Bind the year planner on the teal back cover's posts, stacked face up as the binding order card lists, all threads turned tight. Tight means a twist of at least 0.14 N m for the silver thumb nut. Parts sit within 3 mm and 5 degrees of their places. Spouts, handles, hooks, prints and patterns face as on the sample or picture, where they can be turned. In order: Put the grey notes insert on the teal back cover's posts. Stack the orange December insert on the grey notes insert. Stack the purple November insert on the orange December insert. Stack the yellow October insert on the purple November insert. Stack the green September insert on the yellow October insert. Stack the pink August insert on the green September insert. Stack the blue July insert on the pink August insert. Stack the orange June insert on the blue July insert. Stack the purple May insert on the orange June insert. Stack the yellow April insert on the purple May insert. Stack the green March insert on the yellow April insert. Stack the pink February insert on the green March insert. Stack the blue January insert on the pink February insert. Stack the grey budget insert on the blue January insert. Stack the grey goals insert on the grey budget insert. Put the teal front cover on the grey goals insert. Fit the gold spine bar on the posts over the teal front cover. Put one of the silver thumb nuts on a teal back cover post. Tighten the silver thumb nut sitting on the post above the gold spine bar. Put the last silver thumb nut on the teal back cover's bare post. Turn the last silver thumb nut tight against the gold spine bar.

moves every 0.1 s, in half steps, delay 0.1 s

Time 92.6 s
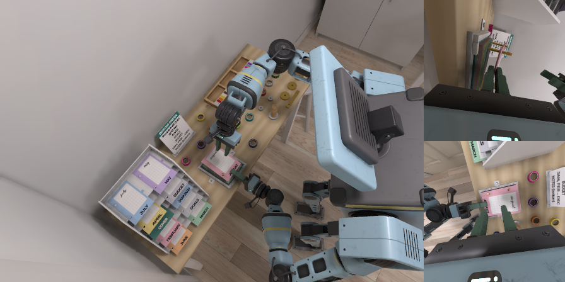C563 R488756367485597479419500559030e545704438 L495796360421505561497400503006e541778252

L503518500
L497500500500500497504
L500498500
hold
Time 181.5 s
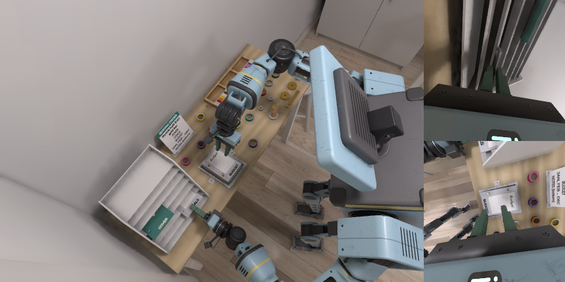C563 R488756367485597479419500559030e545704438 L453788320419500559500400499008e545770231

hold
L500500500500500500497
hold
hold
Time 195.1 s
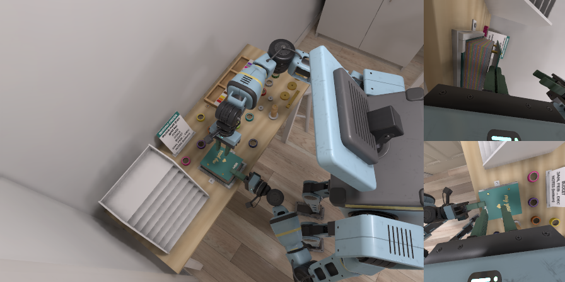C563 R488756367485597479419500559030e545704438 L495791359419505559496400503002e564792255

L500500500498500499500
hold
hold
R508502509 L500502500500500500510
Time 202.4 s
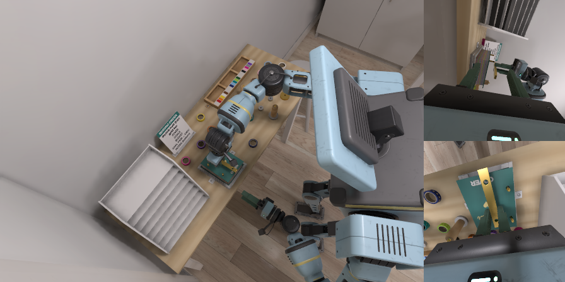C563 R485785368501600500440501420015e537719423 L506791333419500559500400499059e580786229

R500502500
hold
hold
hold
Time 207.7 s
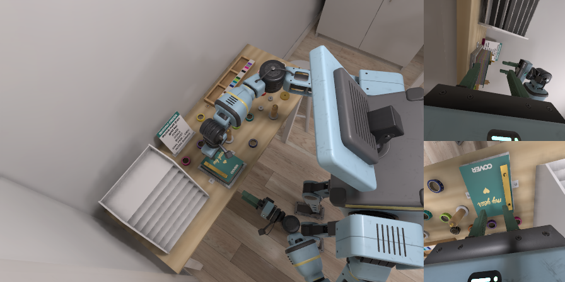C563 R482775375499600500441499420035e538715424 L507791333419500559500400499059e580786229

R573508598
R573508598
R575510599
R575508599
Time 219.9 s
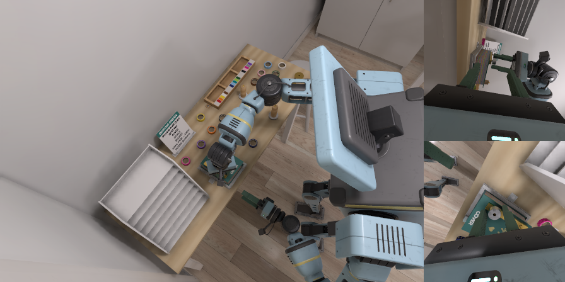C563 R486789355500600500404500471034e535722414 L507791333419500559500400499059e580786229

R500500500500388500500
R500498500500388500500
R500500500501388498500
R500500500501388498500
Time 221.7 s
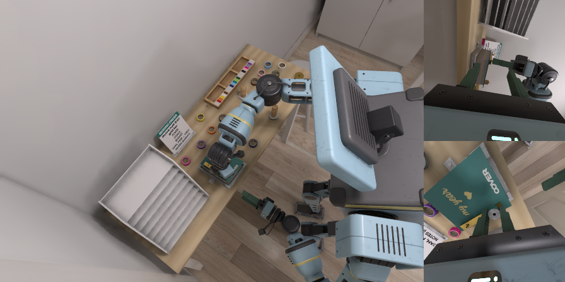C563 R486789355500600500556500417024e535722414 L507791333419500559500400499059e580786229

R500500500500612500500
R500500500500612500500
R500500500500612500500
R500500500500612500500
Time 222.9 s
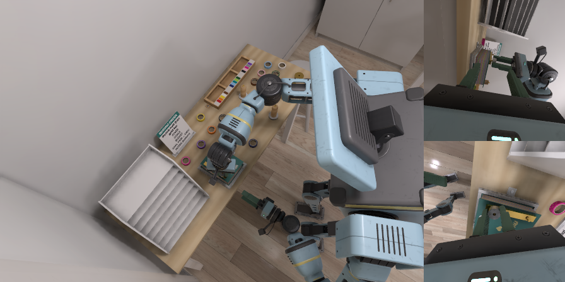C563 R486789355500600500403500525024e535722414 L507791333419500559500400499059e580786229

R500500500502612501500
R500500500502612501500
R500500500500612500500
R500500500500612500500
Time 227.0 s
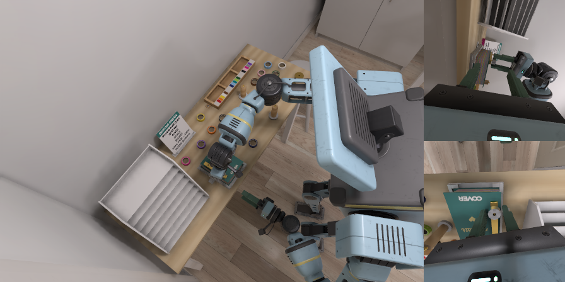C563 R486789355500600500467500406034e535721414 L507791333419500559500400499059e580786229

R500500500500386500500
R500500500501396498500
R500500500501434498500
R500500500500476500500
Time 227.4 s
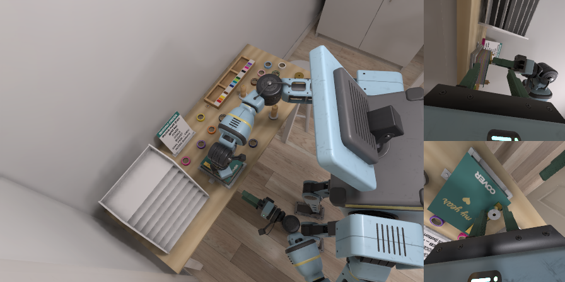C563 R486789355500600500546500411034e535722414 L507791333419500559500400499059e580786229

hold
R500500500500500500480
hold
hold
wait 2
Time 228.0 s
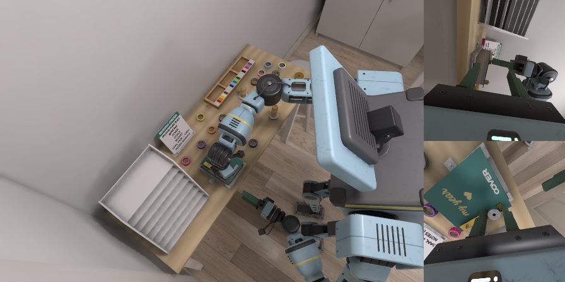C563 R486789355500600500556500417034e535722414 L507791333419500559500400499059e580786229

hold
hold
hold
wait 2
R500500500500546500500
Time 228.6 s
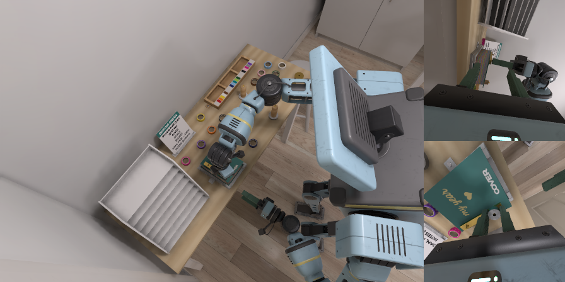C563 R486789355500600500556500417025e535722414 L507791333419500559500400499059e580786229

R500500500500594500500
R500500500500612500500
R500500500500612500500
R500500500499612502500
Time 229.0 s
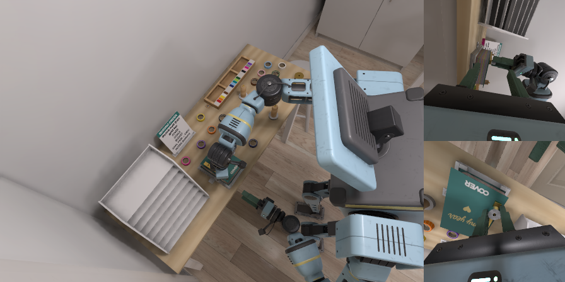C563 R486789355500600500495500400025e535722414 L507791333419500559500400499059e580786229

R500500500499612502500
R500500500500612500500e498494499
R500500500500614500500
R500500500500614500500
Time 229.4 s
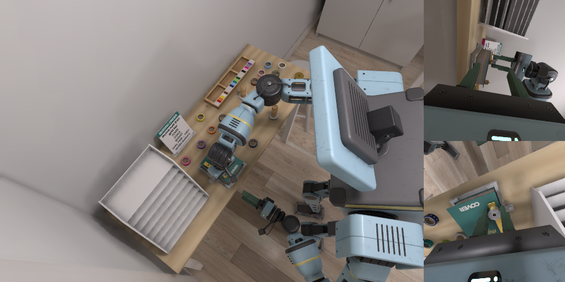C563 R486789355500600500423500437025e535722414 L507791333419500559500400499059e580786229

R500500500500612500500
R500500500500612500500
R500500500500612500500
R500500500500612500500
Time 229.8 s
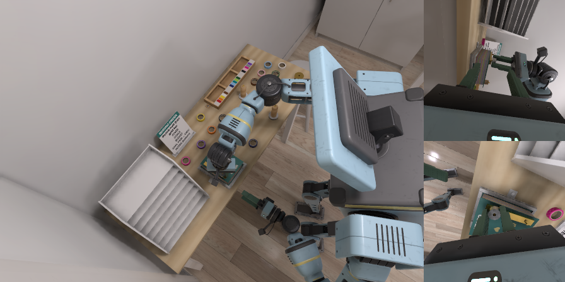C563 R486789355500600500401500515025e535722414 L507791333419500559500400499059e580786229

R500500500502614501500
R500500500502614501500e500494497
R500500500500612500500
R500500500500612500500
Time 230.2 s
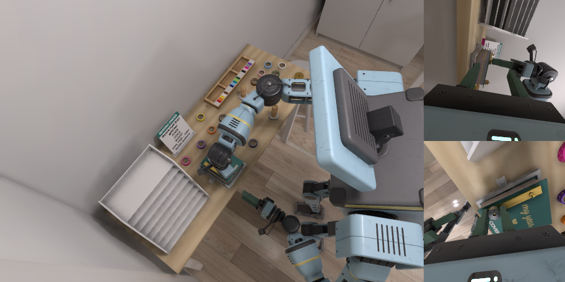C563 R486789355500600500445500584025e535722413 L506791333419500559500400499059e580786229

R500500500502612501500
R500500500502612501500
R500500500500612500500
R500500500502614501500
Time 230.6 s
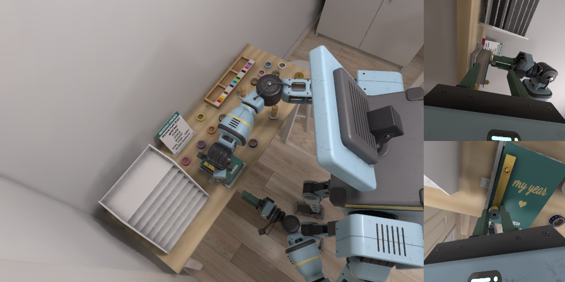C563 R486789355500600500525500597025e535722414 L507791333419500559500400499059e580786229

R500500500502614501500e500494500
R500500500500612500500
R500500500500612500500
R500500500500612500500
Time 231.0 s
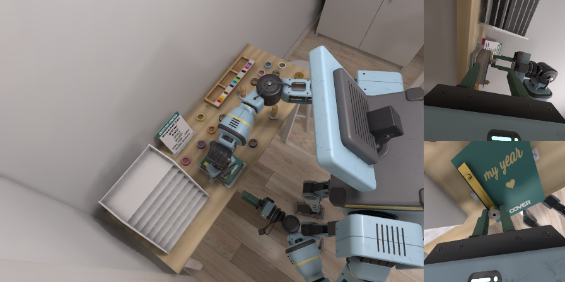C563 R486789355500600500589500546025e535722414 L507791333419500559500400499059e580786229

R500500500500606500510
R500500500500568500509
hold
hold
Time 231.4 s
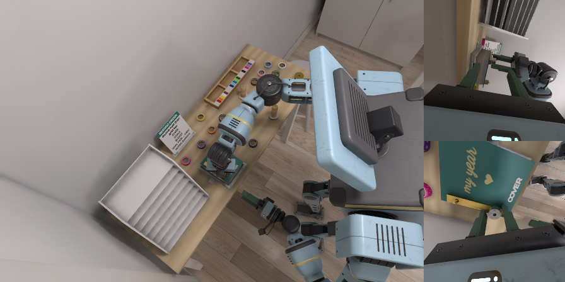C563 R486789355500600500599500487034e535722414 L507791333419500559500400499059e580786229

hold
hold
R500500500500454500500
R500500500500408500500
R500500500500388500500
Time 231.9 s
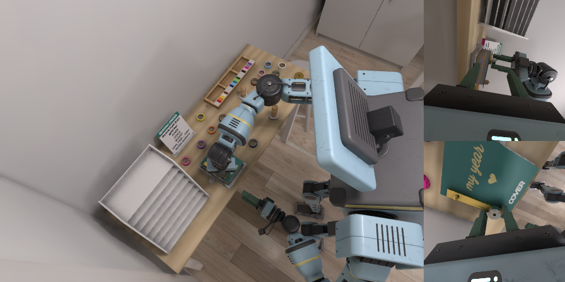C563 R486789355500600500599500510034e535722414 L507791333419500559500400499059e580786229

R500500500500388500500
R500500500500388500500
R500500500500388500500e500494500
R500500500500388500500
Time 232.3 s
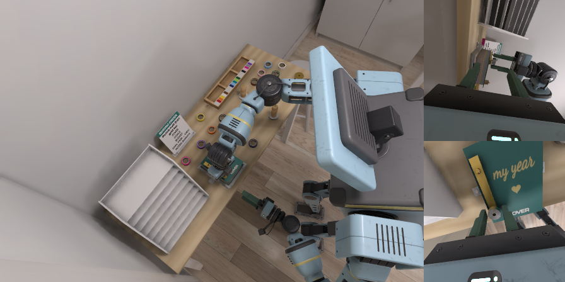C563 R486789355500600500560500580034e535722414 L507791333419500559500400499059e580786229

R500500500500386500500
R501502498500386500500
R500500500500388500500
R500500500500388500500
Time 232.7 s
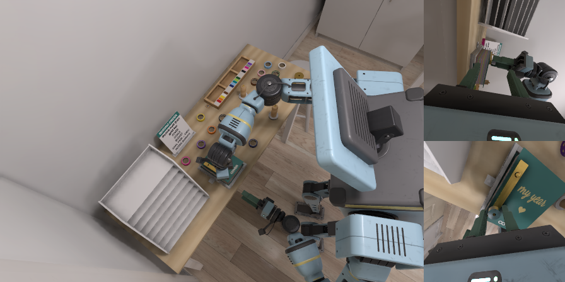C563 R486789355500600500480500598034e535722414 L507791333419500559500400499059e580786229

R502500501500388500500
R502500501500388500500
R499500502500388500500
R499500502500388500500
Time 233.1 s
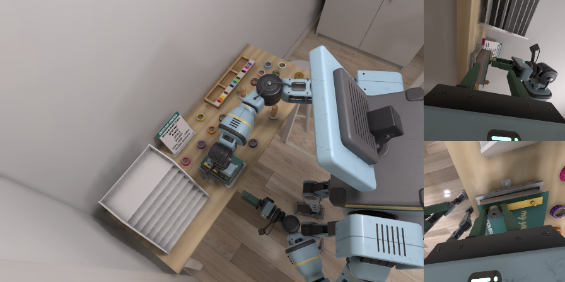C563 R486789355500600500414500551034e535722414 L507791333419500559500400499059e580786229

R500500500500388500500
R500500500500388500500
R500500500500386500500
R500500500500386500500
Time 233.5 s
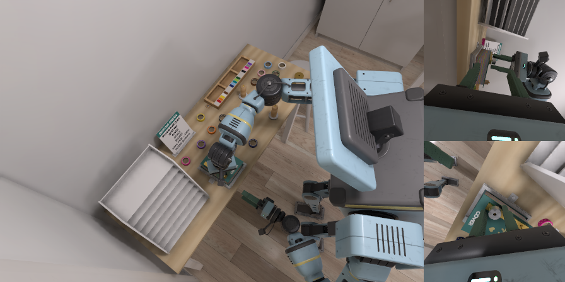C563 R486789355500600500404500471034e535722414 L507791333419500559500400499059e580786229

R498500499501388498500
R498500499501388498500
R500500500500388500500
R500500500500388500500
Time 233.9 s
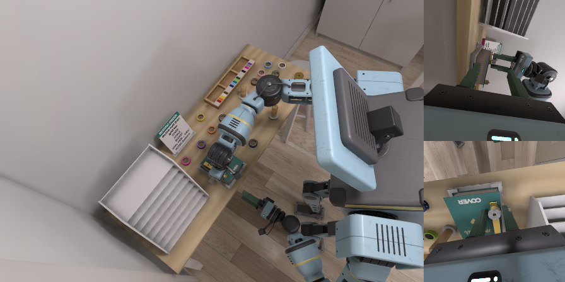C563 R486789355500600500458500409034e535723414 L507791333419500559500400499059e580786229

R500500500500388500500
R500500500500388500500e498492499
R500500500500394500500
R500498500500432500500
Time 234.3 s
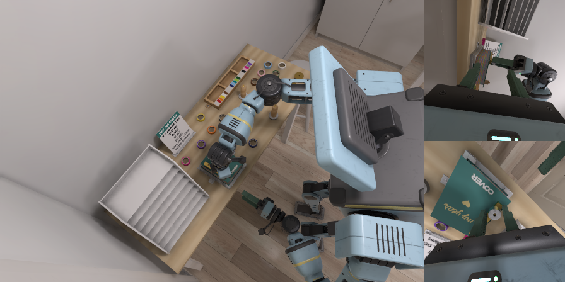C563 R486789355500600500538500408034e535722414 L507791333419500559500400499059e580786229

hold
hold
R500502500500500500481
hold
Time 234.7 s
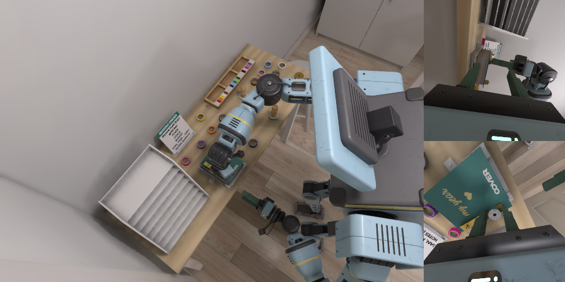C563 R486789355500600500556500417034e535722414 L507791333419500559500400499059e580786229

R500500500
hold
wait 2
R500500500500546500500
R500500500500594500500
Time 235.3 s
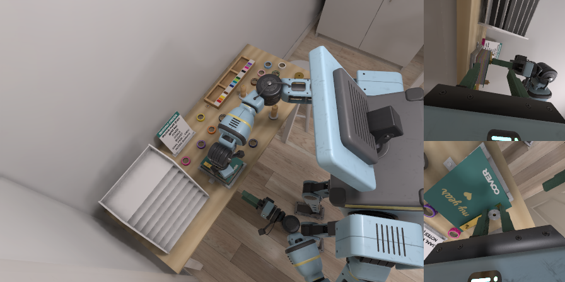C563 R486789355500600500556500417024e535722414 L507791333419500559500400499059e580786229

R500500500500612500500
R500500500500612500500
R500500500500612500500
R499500502500612500500
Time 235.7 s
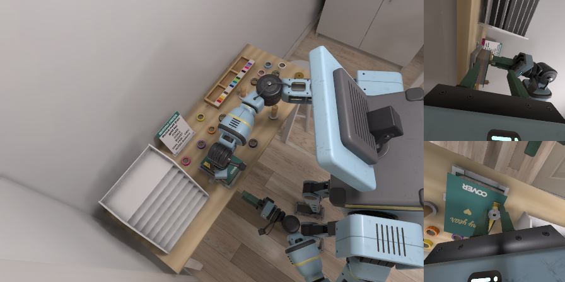C563 R486789355500600500495500400023e535722414 L507791333419500559500400499059e580786229

R499500502500612500500
R500500500502614501500
R502500501502614501500e500492500
R502500501500612500500
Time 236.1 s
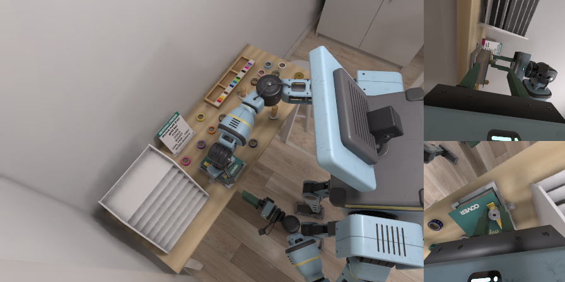C563 R486789355500600500416500445023e535723414 L507791333419500559500400499059e580786229

R502500501500612500500
R500500500500612500500
R500500500500612500500
R500500500500614500500
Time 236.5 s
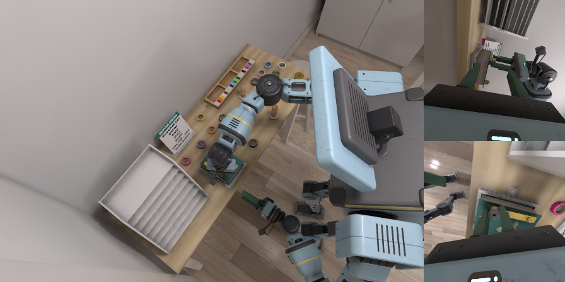C563 R486789355500600500403500525023e535722414 L507791333419500559500400499059e580786229

R500500500502614501500
R501500498502612501500
R500500500500612500500e500494500
R500500500500612500500
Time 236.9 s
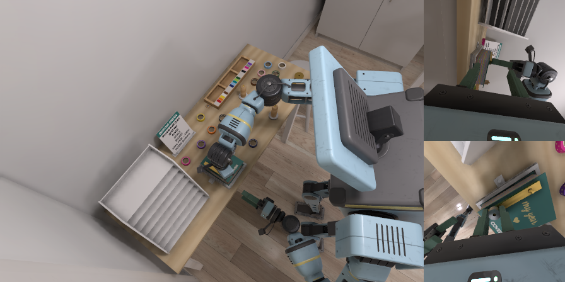C563 R486789355500600500454500589023e535723414 L507791333419500559500400499059e580786229

R500500500502612501500
R501500498502612501500
R500500500500614500500
R500500500500614500500
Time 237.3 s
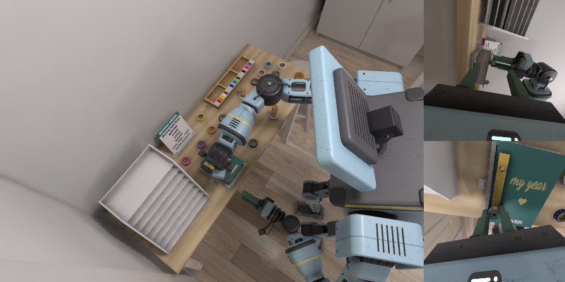C563 R486789355500600500535500594023e535722414 L507791333419500559500400499059e580786229

R500500500502612501500
R500500497502612501500
R498500499500612500500
R500500500500606500511e498494496
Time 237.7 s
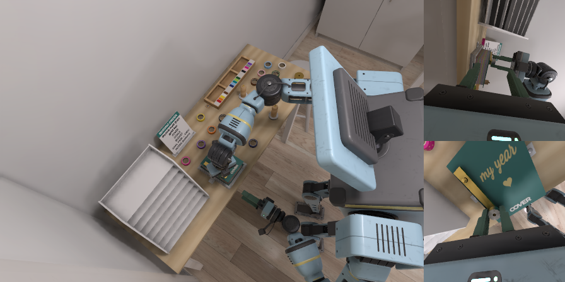C563 R486789355500600500593500537023e535722414 L507791333419500559500400499059e580786229

R500500500500566500500
R500500500500524500500
R500502500
hold
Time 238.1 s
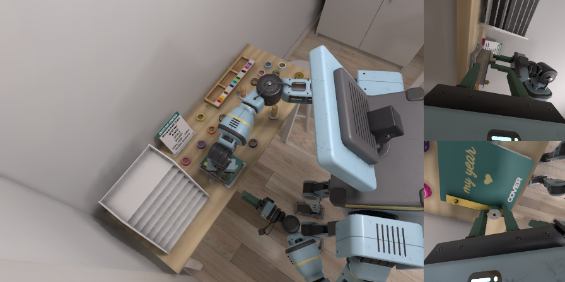C563 R486790355500600500599500487034e535722414 L507791333419500559500400499059e580786229

hold
R500500500500456500500
R500500500500412500500
R500500500500396500500
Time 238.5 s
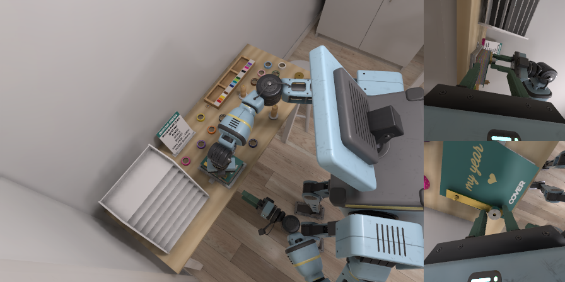C563 R486790355500600500600500509034e535722414 L507791333419500559500400499059e580786229

R500500500500396500500
R500500500500394500500
R500500500500394500500
R500500500500394500500
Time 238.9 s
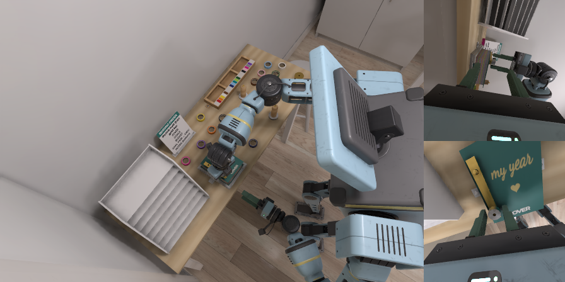C563 R486790355500600500564500577034e535722414 L507791333419500559500400499059e580786229

R500500500500394500500
R500500500500394500500
R502500501500394500500
R502498501500394500500
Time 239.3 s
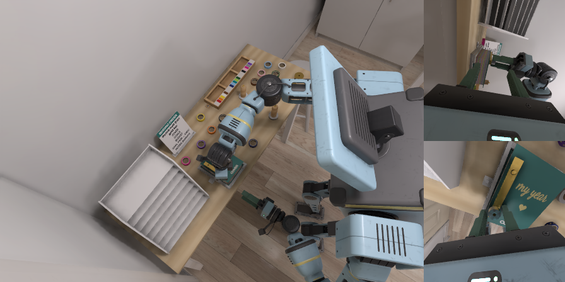C563 R486790355500600500491500600034e535722414 L507791333419500559500400499059e580786229

R500498500500396500500
R498500499500396500500
R500500500500394500500
R500500500500394500500
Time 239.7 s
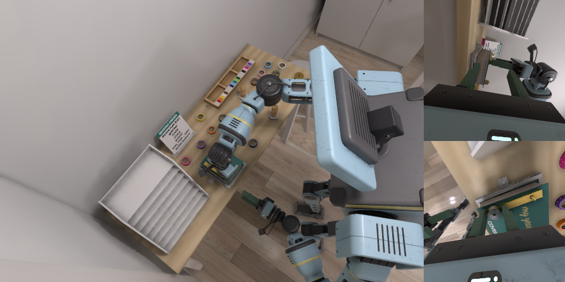C563 R486789355500600500424500565034e535722414 L507791333419500559500400499059e580786229

R500500500500394500500
R500500500500394500500
R500500500500394500500
R500500500500394500500
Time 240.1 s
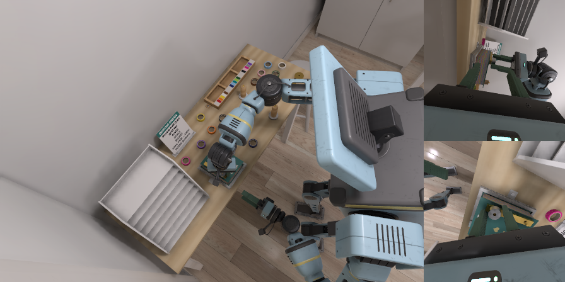C563 R486789355500600500400500491034e535723414 L507791333419500559500400499059e580786229

R500500500500394500500
R498500499501396498500
R498500499501396498500
R500500500500394500500e498492499
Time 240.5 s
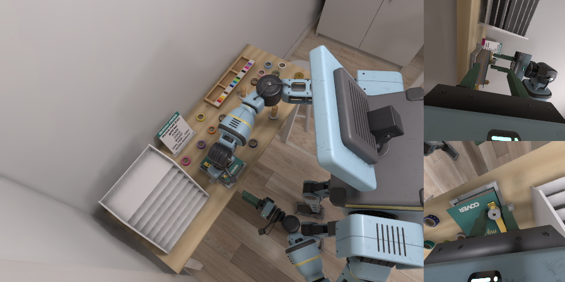C563 R486789355500600500435500424034e535723414 L507791333419500559500400499059e580786229

R500500500500400500500
R500498500500438500500
R501500498500478500500
R500500500
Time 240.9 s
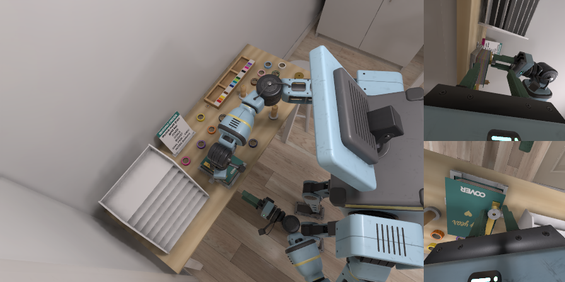C563 R486789355500600500487500401034e535722413 L507791333419500559500400499059e580786229

R500500500500500500480
hold
R500500500
hold
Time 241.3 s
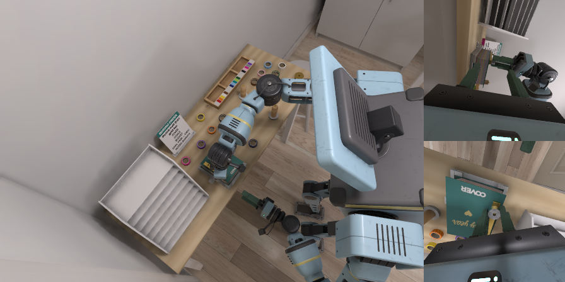C563 R486789355500600500487500401024e535722414 L507791333419500559500400499059e580786229

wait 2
R500500500500544500500
R500500500500586500500
R500500500500604500500
R500500500500606500500
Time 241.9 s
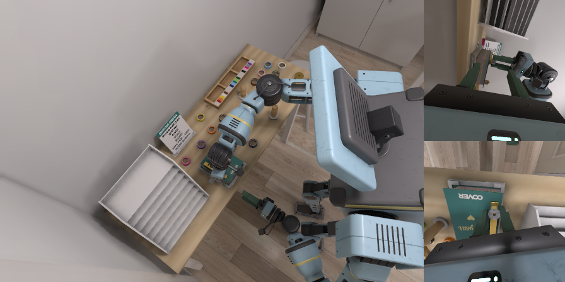C563 R486789355500600500457500409024e535722414 L507791333419500559500400499059e580786229

R500500500500606500500
R500500500499604502500
R500500500499604502500
R500500500500606500500
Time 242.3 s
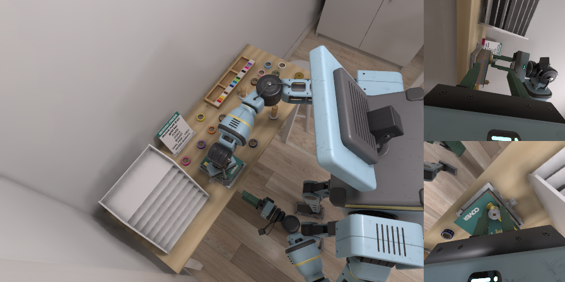C563 R486789355500600500406500466024e535722414 L507791333419500559500400499059e580786229

R500500500500606500500e498494499
R500500500500606500500
R500500500500606500500
R500500500500606500500
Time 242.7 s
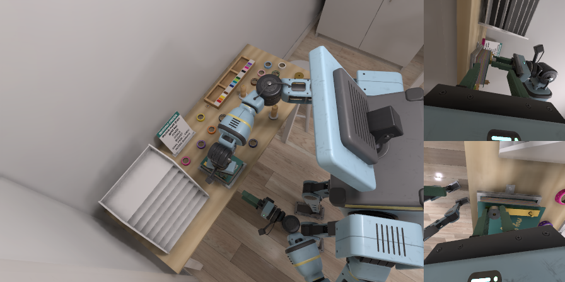C563 R486789355500600500409500542024e535722414 L507791333419500559500400499059e580786229

R501500498502606501500
R501500498502606501500
R501500498500604500500
R501500498500604500500
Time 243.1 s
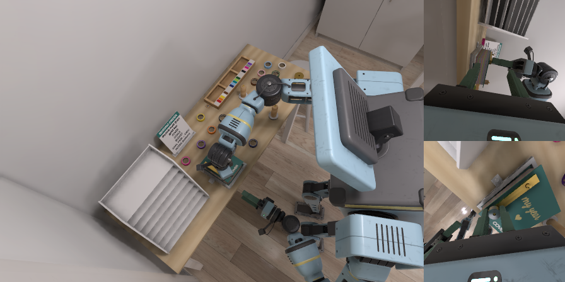C563 R486789355500600500466500594024e535722414 L506791333419500559500400499059e580786229

R501500498500606500500
R501502498500606500500e500494497
R501502498500606500500
R501502498500598500500
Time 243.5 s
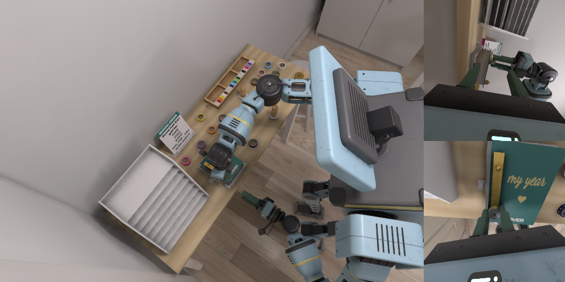C563 R486789355500600500542500591024e535722413 L506791333419500559500400499059e580786229

R501502498500562500500
hold
hold
hold
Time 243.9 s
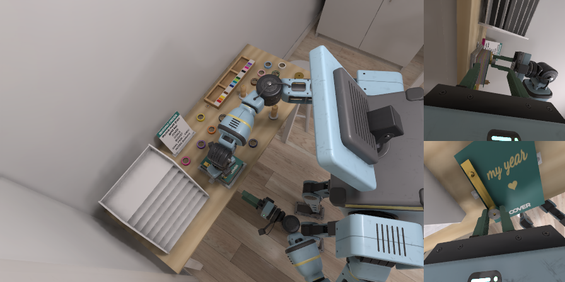C563 R486789355500600500578500562024e535722413 L507791333419500559500400499059e580786229

R501502498500546500500
R501502498499584502500
R501502498499564502500
R501500498500524500500
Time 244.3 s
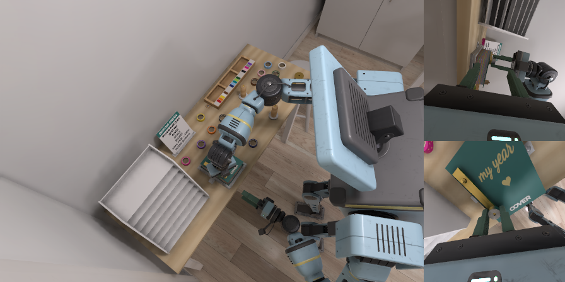C563 R486789355500600500594500535024e535722413 L507791333419500559500400499059e580786229

R501500498500506500500
hold
hold
R501500498500534500500
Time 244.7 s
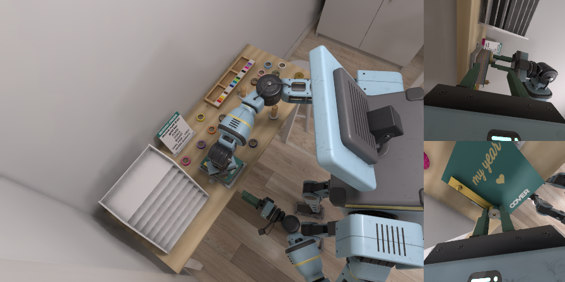C563 R486789355500600500597500525024e535722413 L506791333419500559500400499059e580786229

R501500498500562500500
R501500498500546500500
R500500500500518500500
R500500500500506500500
